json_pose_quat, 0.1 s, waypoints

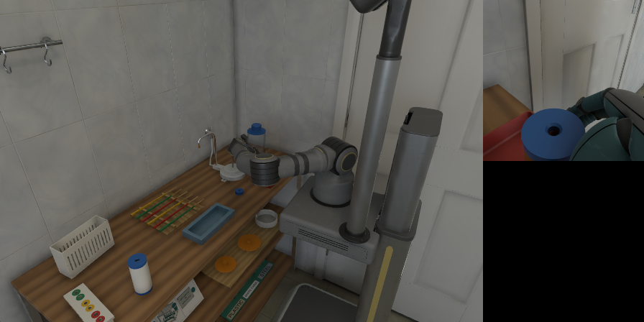R 394 -153 92, 24 -62 -75, -94 -35 -1, 58, tips 12 3 105, 18 73 106, 3 74 105. Base. Camera -166 954 783, 47 -74 -48, -85 -52 -2
{"arm": {"position": [0.394, -0.153, 0.092], "rotation": [0.198, 0.766, -0.536, 0.293], "gripper": 0.058, "thumb": [0.012, 0.003, 0.105], "index": [0.018, 0.073, 0.106], "middle": [0.003, 0.074, 0.105]}, "base": [0.000, 0.000, 0.000]}

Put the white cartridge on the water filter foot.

{"arm": {"position": [0.395, -0.153, 0.093], "gripper": 0.062, "thumb": [0.013, 0.002, 0.105], "index": [0.018, 0.077, 0.105], "middle": [0.003, 0.077, 0.105]}}
